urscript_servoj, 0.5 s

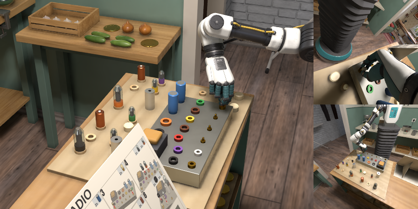R joints 20 36 81 71 -111 -98, 393 -373 93, 1 0 -100, -24 97 0, 7, tips 15 35 124, 24 57 126, 6 57 125, -10 40 64, -21 39 58. Torso joints 458. Base. Camera 636 896 882, -2 -84 -53, -100 3 0
servoj([0.3426, 0.6201, 1.4181, 1.2478, -1.9370, -1.7091])
rq_move(237)
set_thumb([0.015, 0.035, 0.124])
set_index([0.024, 0.057, 0.126])
set_middle([0.006, 0.057, 0.125])
set_ring([-0.010, 0.040, 0.064])
set_little([-0.021, 0.039, 0.058])
set_torso([0.458])
set_base([0.000, 0.000, 0.0000])

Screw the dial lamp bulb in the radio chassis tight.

servoj([0.1388, 0.7617, 1.6068, 1.3748, -1.5479, -1.2705])
rq_move(255)
set_thumb([0.017, 0.050, 0.119])
set_index([0.022, 0.048, 0.123])
set_middle([0.005, 0.051, 0.122])
set_ring([-0.010, 0.040, 0.059])
set_little([-0.020, 0.039, 0.055])
set_base([0.000, 0.000, -0.0001])
